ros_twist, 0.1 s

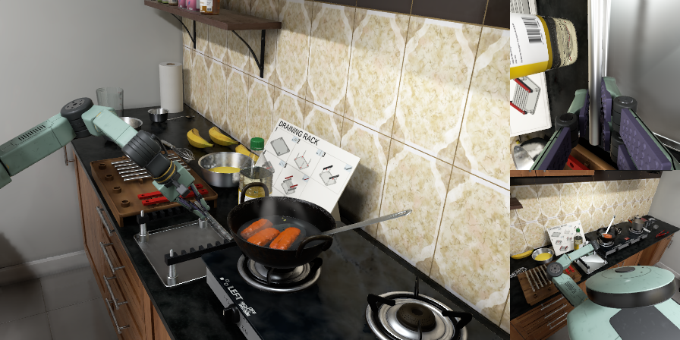R 783 -247 88, 62 3 -79, -78 -4 -62, 11. Base. Camera 364 -1334 699, 43 81 -39, 89 -46 4

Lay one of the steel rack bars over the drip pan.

twist: {linear: {x: 0.003, y: 0.005, z: -0.020}, angular: {x: 0.00, y: 0.00, z: 0.00}}
gripper: {position: 0.006}
cmd_vel: {linear: {x: 0.000, y: 0.000}, angular: {z: 0.00}}
